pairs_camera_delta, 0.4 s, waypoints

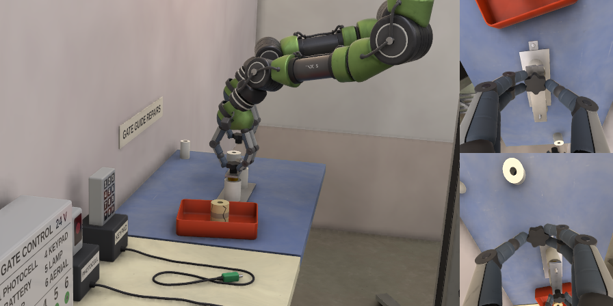R 23 -52 2076, -4 96 28, 97 11 -23, 25, tips 0 -22 145, 12 20 146, -12 21 145. L 8 24 1855, -4 96 27, -92 -14 36, 28, tips 0 23 145, 12 -22 146, -12 -23 146. Base. Camera 633, 4 -96 -27

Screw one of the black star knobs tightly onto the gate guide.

R: position x=+0 y=+0 z=+0 rotation rx=+0.0 ry=+0.0 rz=-0.1 grip=-15 thumb thumb_x=+0 thumb_y=+21 thumb_z=-9 index index_x=+0 index_y=-15 index_z=-5 middle middle_x=+0 middle_y=-18 middle_z=-7 | L: position x=+1 y=-1 z=+1 rotation rx=+1.3 ry=-21.8 rz=-6.3 grip=+16 thumb thumb_x=+0 thumb_y=+8 thumb_z=+1 index index_x=+0 index_y=-10 index_z=+0 middle middle_x=+0 middle_y=-7 middle_z=+0
